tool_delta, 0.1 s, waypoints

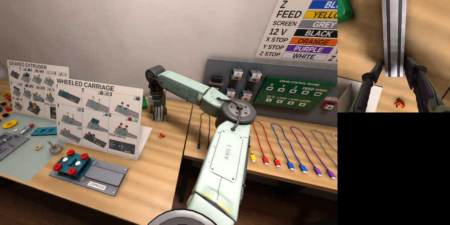R -57 499 544, 0 100 -1, 100 0 3, 54. Base. Camera 523, 0 65 76, 100 0 0

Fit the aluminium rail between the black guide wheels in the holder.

R500499499500500500474 B500500500
